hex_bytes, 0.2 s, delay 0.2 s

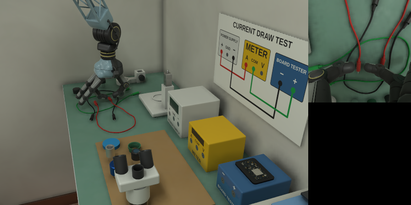R -195 541 1129, -4 100 0, -92 -4 -39, 20, tips 0 -23 158, 30 125 157, 0 20 160, -30 125 157. Camera 1321, -1 45 89, 100 1 0

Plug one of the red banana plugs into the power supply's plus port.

7FE804836800800800DFF800800800800800800800800800800800800
